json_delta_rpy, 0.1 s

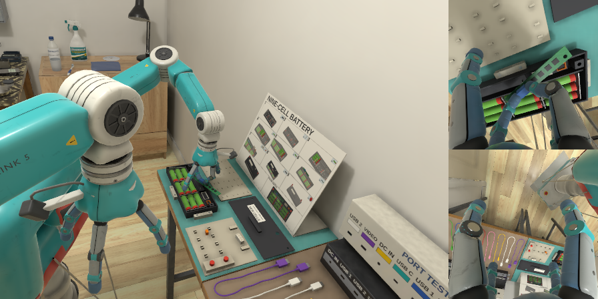R 345 -238 329, 0 0 -100, 0 100 0, 126, tips 0 -73 123, 72 0 123, 0 72 123, -72 0 123. L 430 282 56, -3 -3 -100, 78 -63 -1, 13, tips 0 13 123, 76 0 122, 0 -14 122, -78 0 121. Base. Camera 484 -544 699, 1 85 -53, 99 6 11

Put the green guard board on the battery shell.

{"left": {"position": {"x": -7.7, "y": 15.4, "z": -1.6}, "rotation": {"roll": 0.0, "pitch": 0.2, "yaw": -6.6}, "grip": 0.00}}
